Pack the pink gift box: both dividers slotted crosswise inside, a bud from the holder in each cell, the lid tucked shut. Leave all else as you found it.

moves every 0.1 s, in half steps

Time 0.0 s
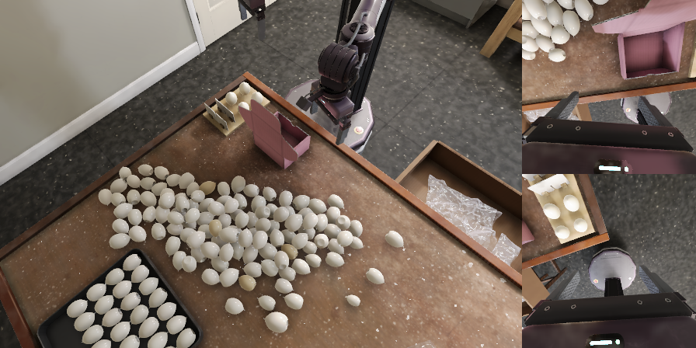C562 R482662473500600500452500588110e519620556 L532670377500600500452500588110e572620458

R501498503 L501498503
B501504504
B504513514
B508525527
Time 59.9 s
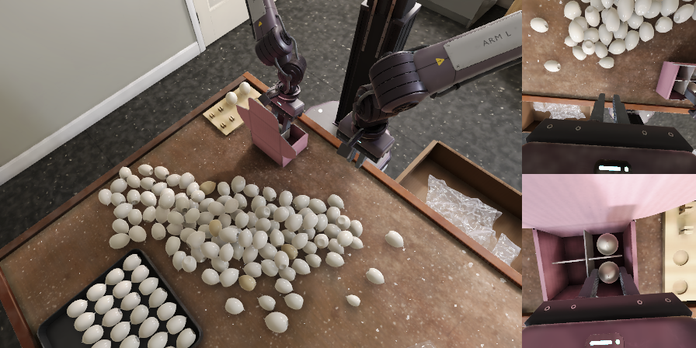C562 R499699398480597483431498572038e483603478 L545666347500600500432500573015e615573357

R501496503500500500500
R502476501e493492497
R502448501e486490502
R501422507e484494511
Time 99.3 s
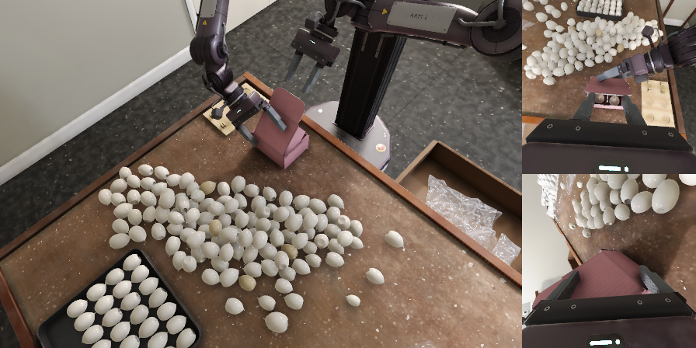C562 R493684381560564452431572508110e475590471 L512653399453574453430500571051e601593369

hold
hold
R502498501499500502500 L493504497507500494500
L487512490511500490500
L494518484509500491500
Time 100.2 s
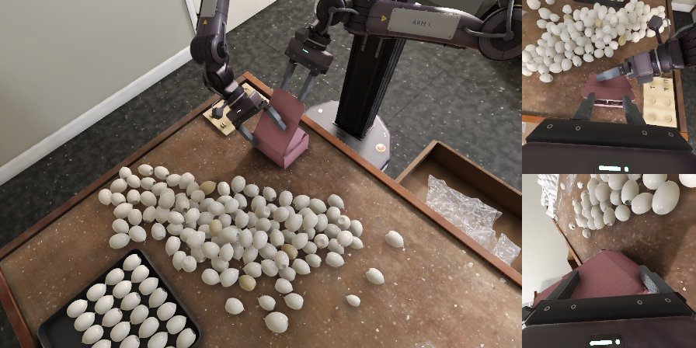C562 R493684381560564451430571507110e475590471 L509657396458581458430500571051e612606381

L510516511498500504500
L511524514493500510500
L513530515489500510500
R505502502500498500500 L512536512489500510500
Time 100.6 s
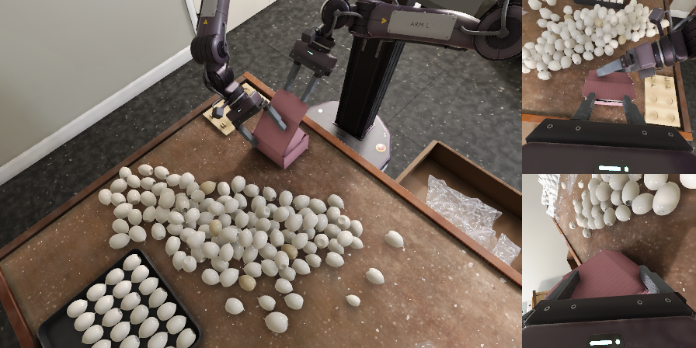C562 R493684381560564451429571506110e475591471 L512662399455577455429500571051e606601375

L510540511491502511500
R506500505500498500500 L506540505492502507500
R506500505499498502500 L502540501496500505500
L497538497
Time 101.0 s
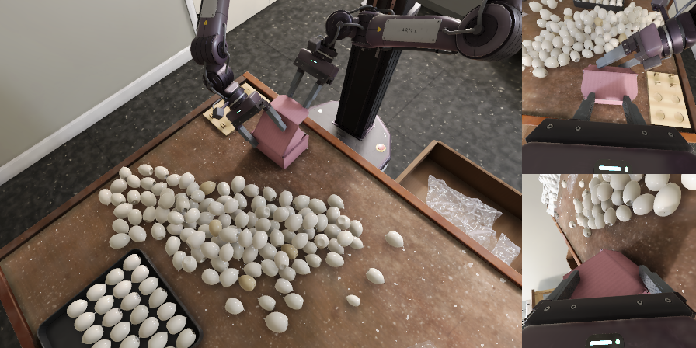C562 R493684381560564451429570505110e474591471 L513671400451572451430500571051e599600375

R506502505 L493538492498500504500
L487532490500502500500
R505502504500498500500 L488526488504502495500
L490522489509500491500
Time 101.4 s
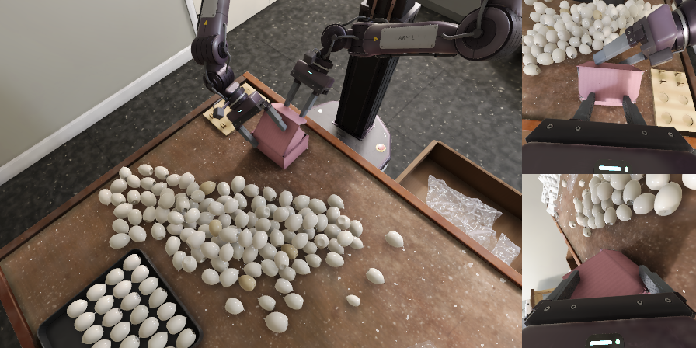C562 R493684381560564451429570505110e475591471 L511678399451572451430500571051e602604379

R505500504499498502500 L491518491513500486500
R506500505497496503500 L493516492516500483500
R506502505496496505500 L496514494515500485500
R507504503496496505500 L497514497515500487500
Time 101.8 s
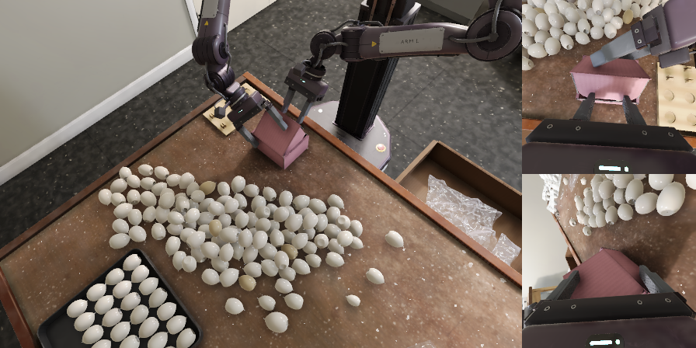C562 R494685381560564451427569501110e474591472 L509682397460583461430500571051e610608385

R507506503496494505500 L497514497513500486500e508520532
R507506503494492504500 L501514498512500488500
R507506503493492506500 L504514502509500491500
R507506503493494506500 L506516505505500494500
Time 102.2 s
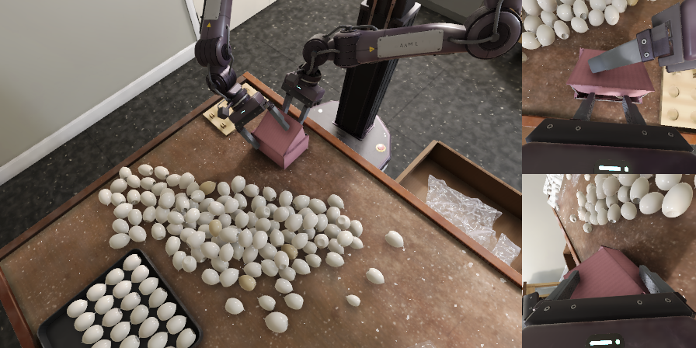C562 R495687381560564452425566494110e475591471 L509686396469590468430500571051e611612392

R506506505496494505500 L507512510503500497500
R505506504496496505500 L512506512
R505504502497496503500 L515500515
R504504502496496505500 L517494516
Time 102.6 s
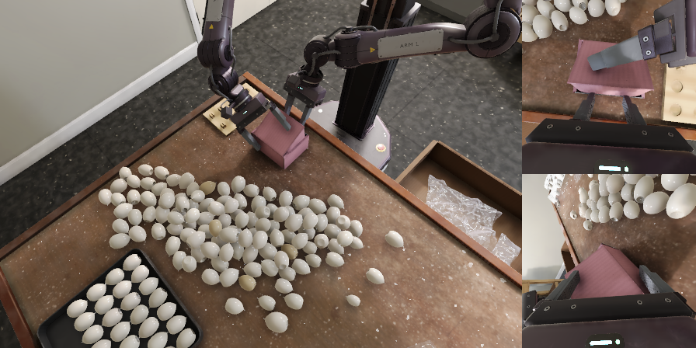C562 R496688382560564452424564489110e476592471 L511688398470590470430500571051e612613393

R504506500493494506500 L517490516
R505508502490490509500 L517488516
R506510501489486510500 L519484517
R505512498488484512500 L519482517
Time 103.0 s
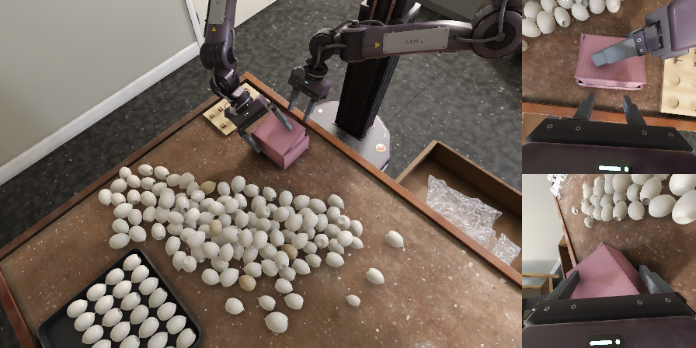C562 R497690382560564452422559479110e477592469 L515685402470590470430500571051e615612392

R504510495486486511500 L516482518
R504510495486488511500 L517482516
R503510497489488510500 L517482516
R503506497491490509500 L514486513
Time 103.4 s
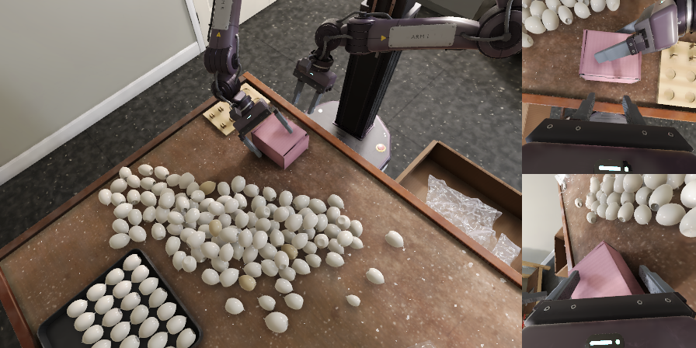C562 R497693380560564452420549466110e481593466 L518681406470590470430500571051e617611390

R503504497492492507500 L509490509
L506494507
hold
hold
hold
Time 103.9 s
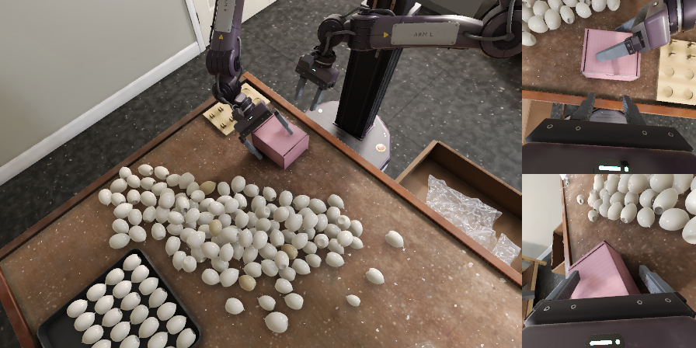C562 R498694380560564452420546461110e482593465 L520680406470590470430500571051e618610389

hold
L499500502
hold
L500498500
hold
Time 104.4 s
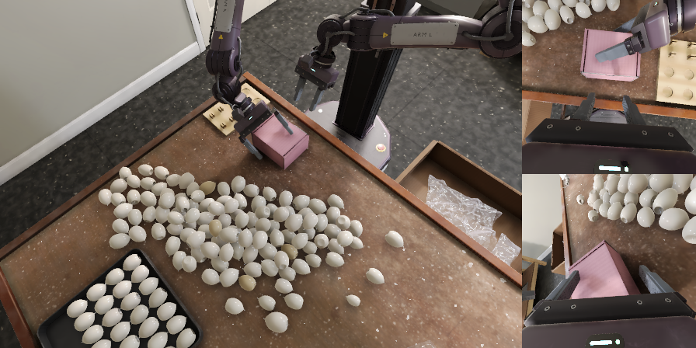C562 R498694380560564452420546461110e482593465 L519680406470590470430500571051e618610389

hold
hold
R492470507 L512478499
R483444514504504502500e434464545 L522458495
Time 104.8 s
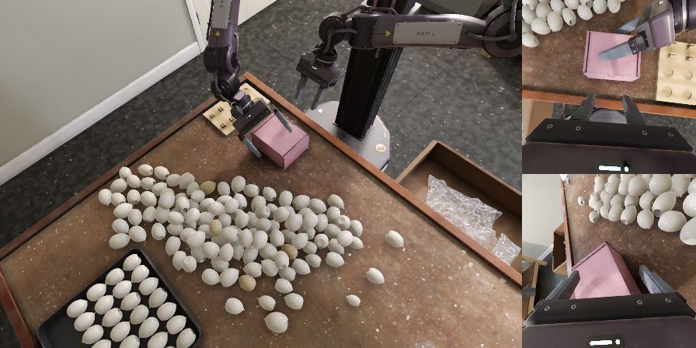C562 R497692380560564452420546461110e479592467 L520678406470590470430500571051e619610389

R472434524514514504500 L525454494
R470440537522520505500 L522460495
R467444540525524509500 L514476498
R468448538525524507500
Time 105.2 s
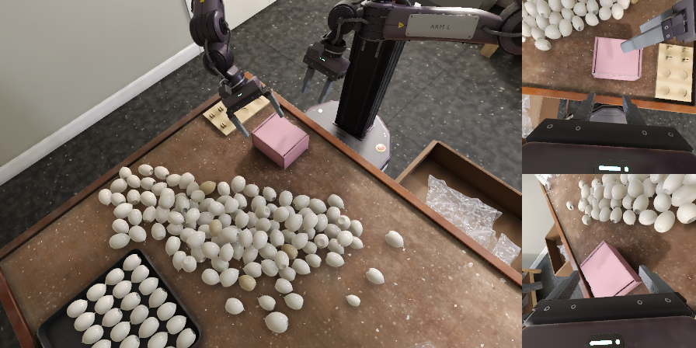C562 R489677388548575454413546484110e464583481 L525670405470590470430500571051e625608388

R469452534524522506500 L502498501
R474460530522520505500
R487476518 L502500501
R498490505
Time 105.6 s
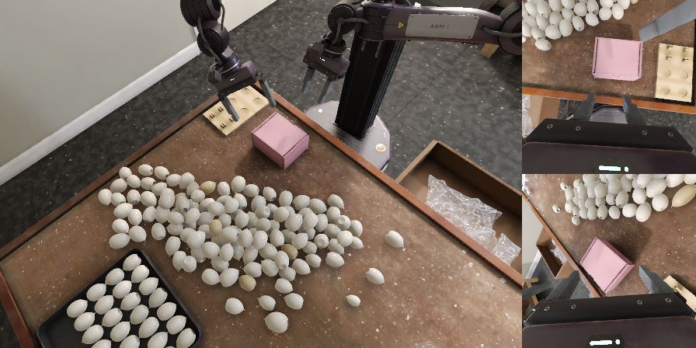C562 R484670393540582459410544499110e459577488 L525670405470590470430500571051e625608388

R504498502500500500500
hold
hold
R501500503
hold
